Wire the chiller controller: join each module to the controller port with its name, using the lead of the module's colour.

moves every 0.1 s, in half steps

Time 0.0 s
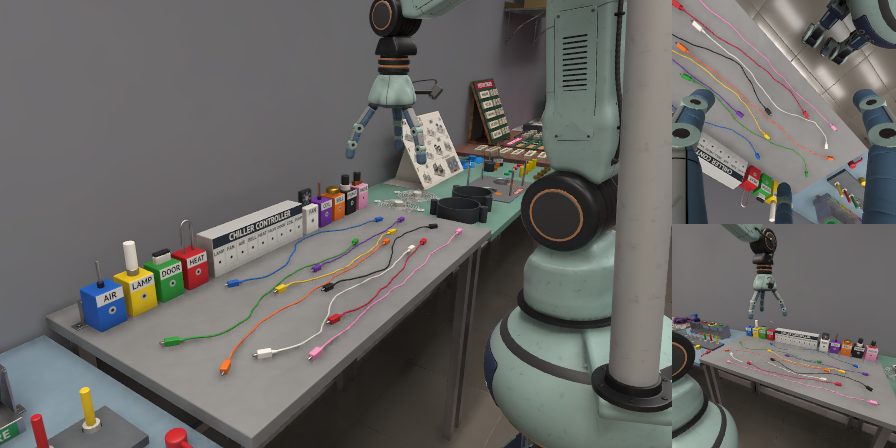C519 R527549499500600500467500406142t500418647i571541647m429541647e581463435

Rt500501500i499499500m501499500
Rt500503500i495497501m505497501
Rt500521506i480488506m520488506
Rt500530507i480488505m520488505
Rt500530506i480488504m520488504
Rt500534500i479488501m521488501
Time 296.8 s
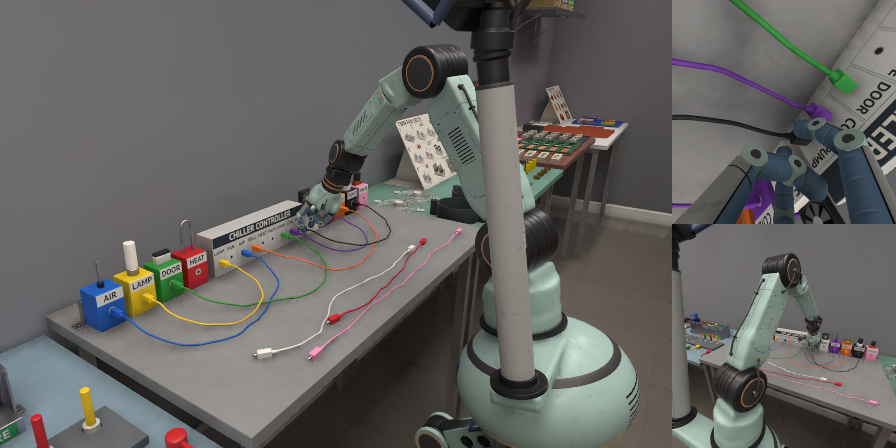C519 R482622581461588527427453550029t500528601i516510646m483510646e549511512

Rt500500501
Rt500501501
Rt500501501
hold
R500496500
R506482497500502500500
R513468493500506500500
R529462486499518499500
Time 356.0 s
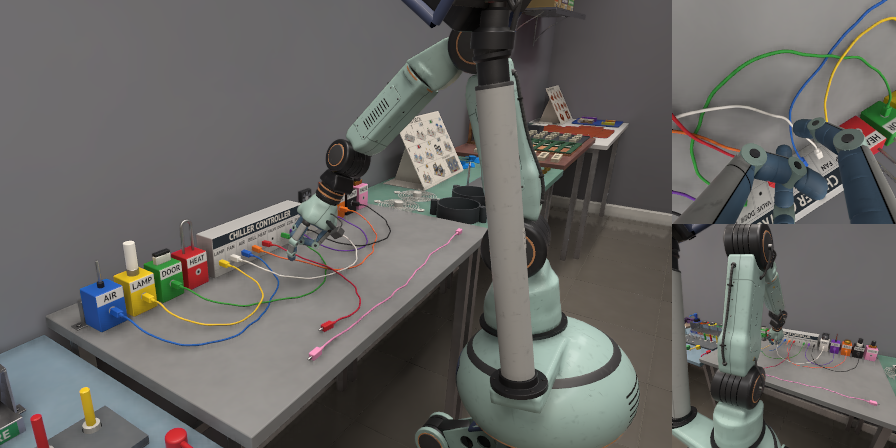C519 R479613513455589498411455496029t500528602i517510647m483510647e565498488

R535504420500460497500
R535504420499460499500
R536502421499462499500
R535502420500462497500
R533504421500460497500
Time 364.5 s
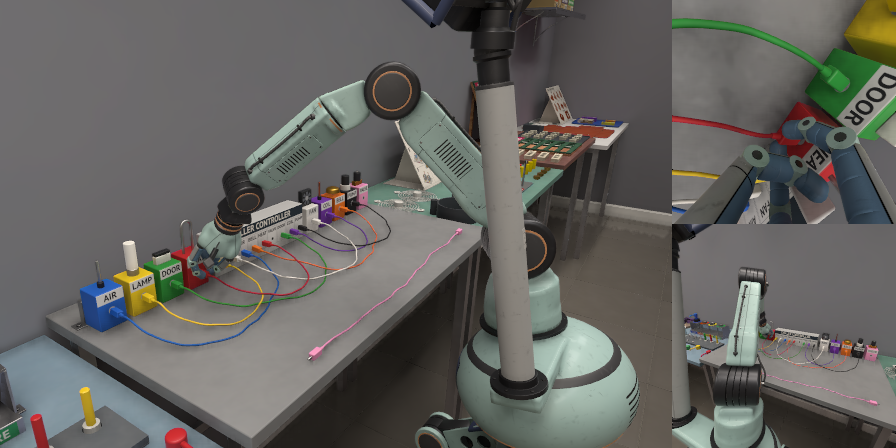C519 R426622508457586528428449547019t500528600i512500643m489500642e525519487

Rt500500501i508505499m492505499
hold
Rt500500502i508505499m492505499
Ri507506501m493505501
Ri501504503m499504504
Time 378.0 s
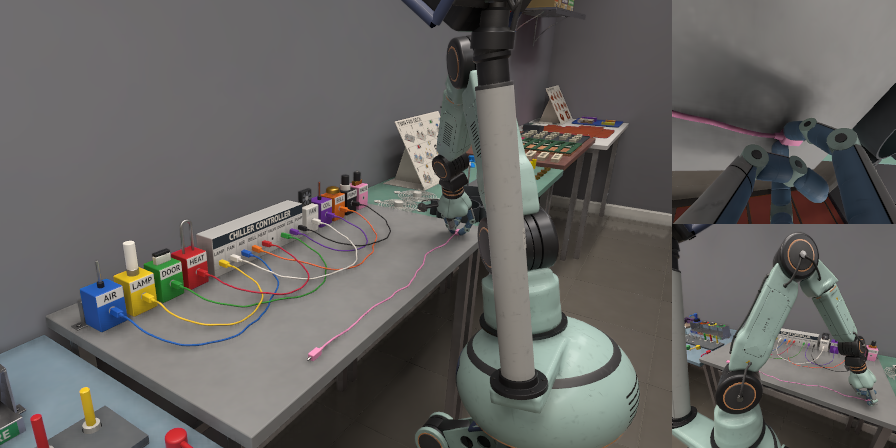C519 R590629594523591535550458576019t500528600i512502643m488502643e570506516

R497482503501498499500
R493464507501492499500
R485452513500478500500
R477448522500468500500
R467456532501464499500
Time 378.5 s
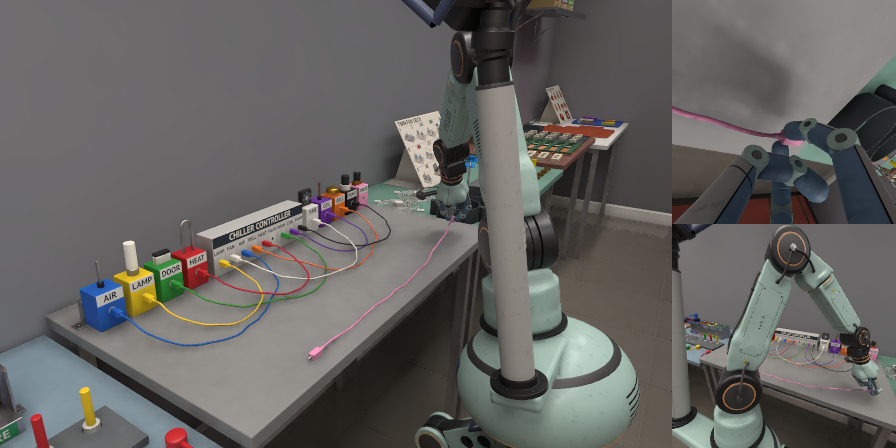C519 R586619598517590540536457583019t500528600i512502643m488502643e571503510

R457468539501462499500
R453482544501460499500
R452490545501460499500
R450494547503462500500
R450496547501462501500
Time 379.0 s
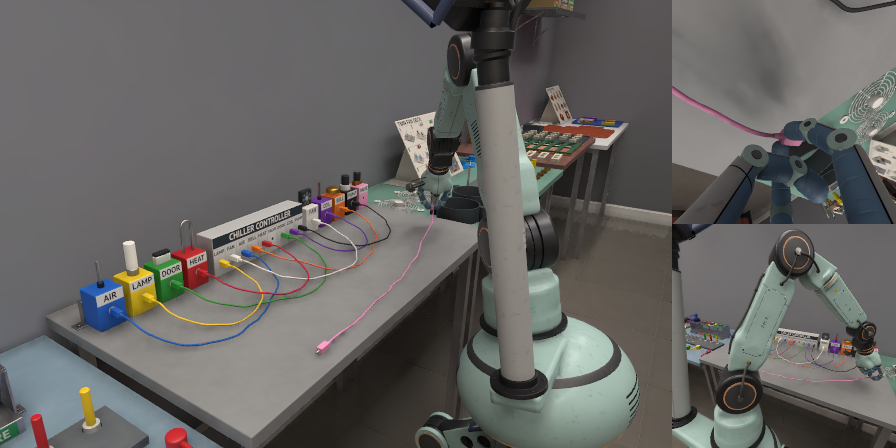C519 R573615610503590544504456590019t500528600i512502643m488502643e570505513

R452496548501460501500
R452494548503460500500
R452494548503462500500
R450494549501462501500
R450496549501460501500
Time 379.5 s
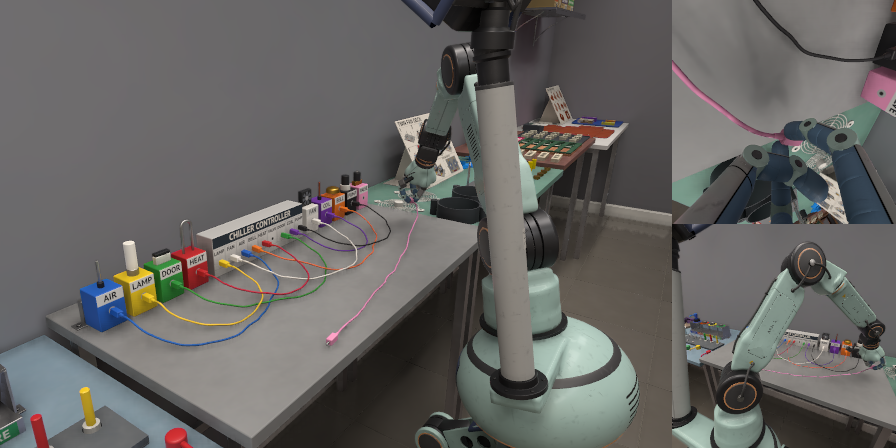C519 R559613624486589543472455585019t500528600i512502643m488502643e569510522

R450496549501460501500
R452494548503460500500
R450494549504462501500
R450498549503462503500
R450502549501462501500
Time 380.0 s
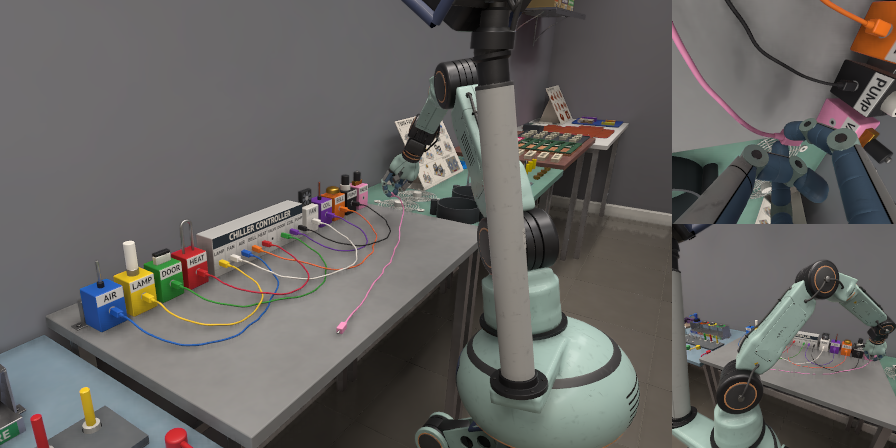C519 R545612637471588537444453569019t500528600i512502643m488502643e568518534

R450510549501462501500
R452518545501464501500
R457530539501472501500
R461538532501480501500
R474532522501490501500
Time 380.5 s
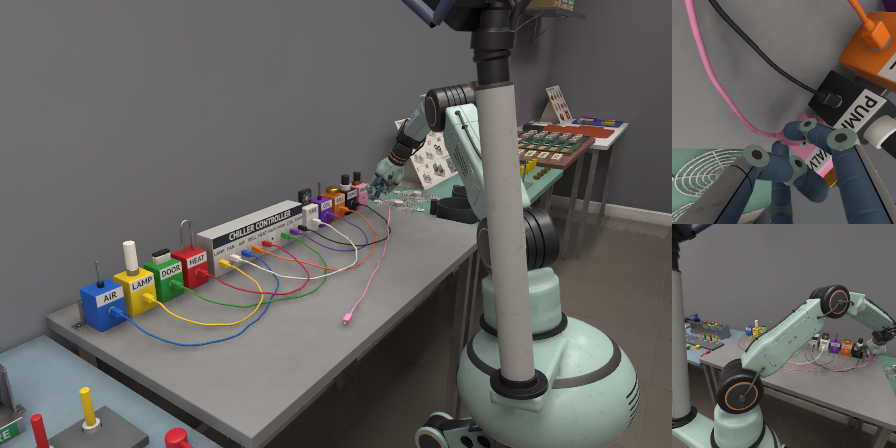C519 R533620647462588528429453552019t500528600i512502643m488502643e567534547

R488520510
R496508502501500501500
R499502501
hold
hold
hold
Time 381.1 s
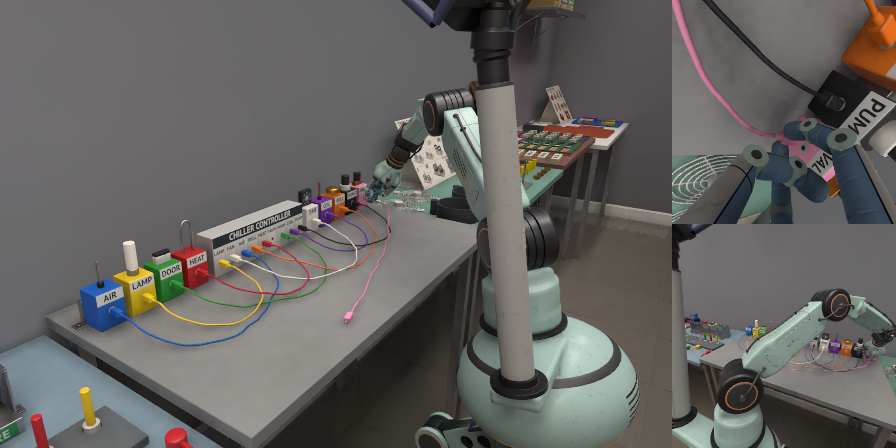C519 R532621648461588528429452551019t500528600i512502643m488502643e566536549

R505502510503496503500
R508504521503494506500
R506506528503494506500
R501506525503494506500
R496504516
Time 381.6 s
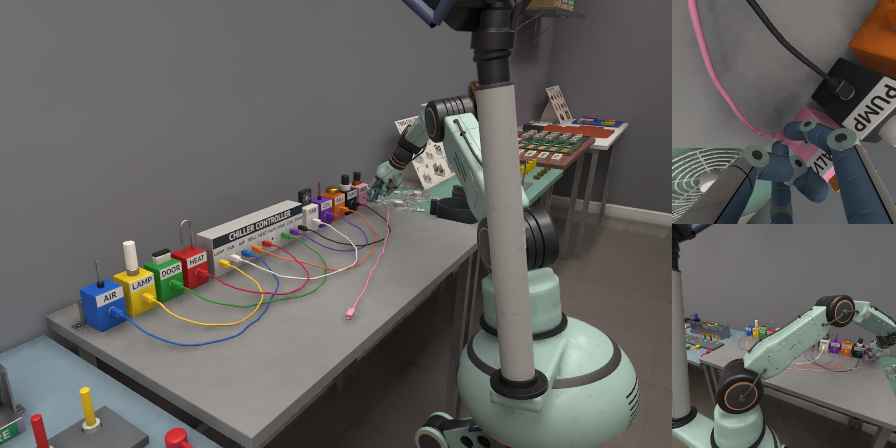C519 R533622653457586529428448547019t500528600i512502643m488502643e568541553

R493500510
R492500506
R492500506
R492500506
R490500505
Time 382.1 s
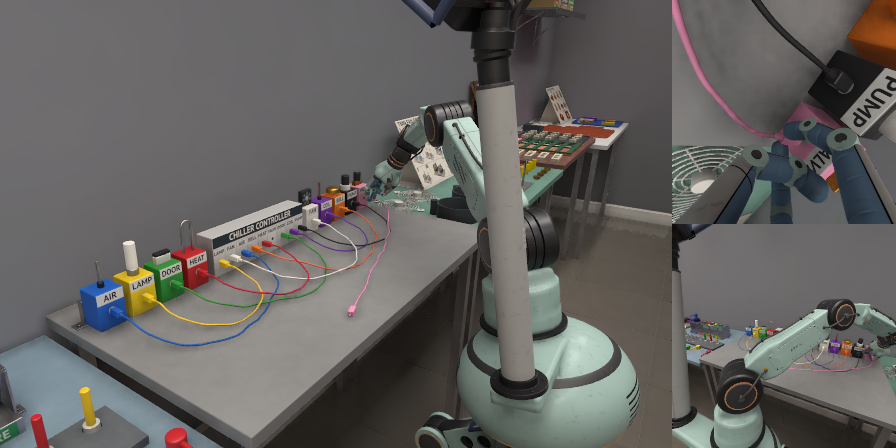C519 R531622655456585529428448547018t500528600i512501643m489502643e568544554

R489502506
R489502506
hold
hold
R499502501
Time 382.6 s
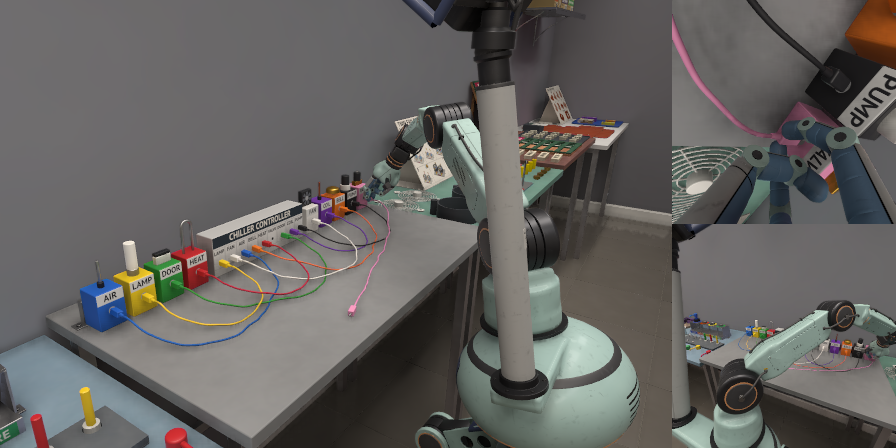C519 R530622656456585529428448546018t500528600i512500642m488500642e567545555

hold
hold
Ri499503498m501503498
Rt500500501i508505499m492505499
hold
Ri508505498m492504498
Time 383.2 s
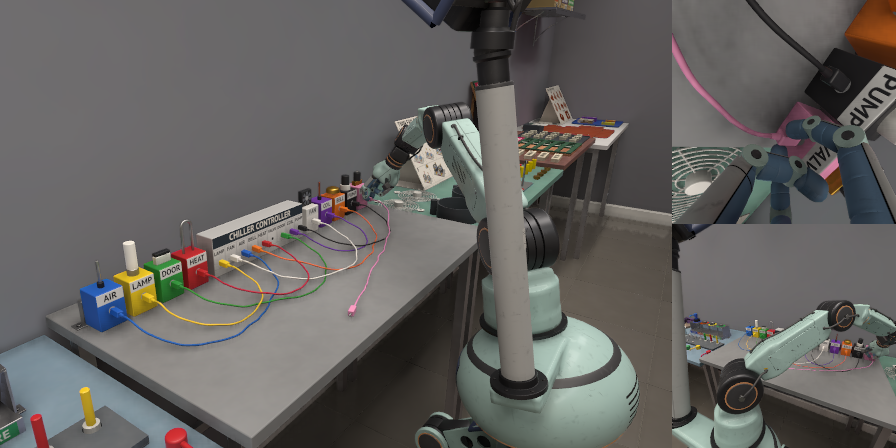C519 R530622656456585529428448546025t500528601i516503641m484503641e567545555

R501500499t500500501i506505501m493505501
Rt500500501i501504504m499504504
Ri496502503m505502503
Rt500500499i494501503m507501503
Ri497501503m504501503
